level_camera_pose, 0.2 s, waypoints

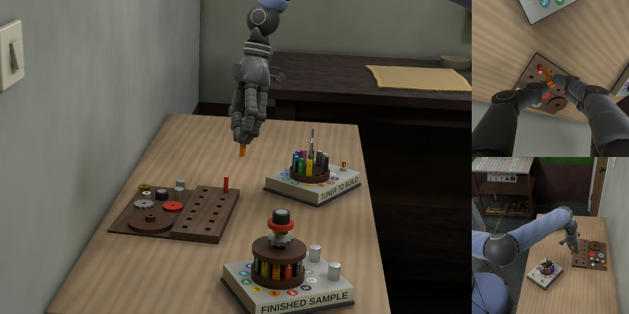R 31 551 1720, -16 95 -27, 41 -19 -89, 15, tips 0 -12 177, 15 12 179, -15 38 178. Base. Camera 718, 1 33 94, 100 -4 0
R508638680484595473541481411015t500500500i500500500m500500500 B500500500

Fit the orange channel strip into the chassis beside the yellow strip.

R547640681472595487481481404001t500505498i500493497 B500500499
